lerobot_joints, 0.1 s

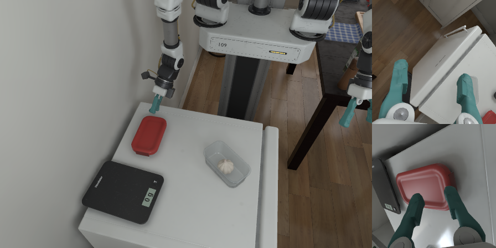R joints 20 49 -4 138 -1 -41 73, 366 -320 74, 52 -25 -82, -85 0 -53, 30. L joints 3 13 -11 116 5 26 13, 490 273 301, 40 9 -91, 47 -87 12, 72. Torso joints 795. Camera 1021 -50 798, -64 -14 -76, -23 97 1
{"right_j1.pos": 20.1, "right_j2.pos": 48.5, "right_j3.pos": -3.7, "right_j4.pos": 137.8, "right_j5.pos": -0.9, "right_j6.pos": -41.2, "right_j7.pos": 73.5, "right_grip.pos": 42, "left_j1.pos": 2.5, "left_j2.pos": 13.3, "left_j3.pos": -10.7, "left_j4.pos": 116.2, "left_j5.pos": 5.2, "left_j6.pos": 26.3, "left_j7.pos": 13.3, "left_grip.pos": 100, "t1.pos": 794.9}

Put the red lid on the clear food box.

{"right_j1.pos": 19.9, "right_j2.pos": 52.8, "right_j3.pos": -3.5, "right_j4.pos": 135.2, "right_j5.pos": -0.7, "right_j6.pos": -42.3, "right_j7.pos": 73.1, "right_grip.pos": 42, "left_j1.pos": 2.5, "left_j2.pos": 13.4, "left_j3.pos": -10.7, "left_j4.pos": 116.2, "left_j5.pos": 5.1, "left_j6.pos": 26.3, "left_j7.pos": 13.4, "left_grip.pos": 100, "t1.pos": 794.8}
